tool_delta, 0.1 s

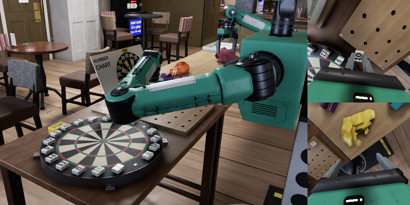R 415 293 1575, 0 100 -1, 86 0 50, 110. L -4 464 1151, 0 100 0, 100 0 -2, 25. Base. Camera 545, 1 37 93, 100 -2 0

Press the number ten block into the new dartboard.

R500500500500500500500 L449486502500500529475 B500500500
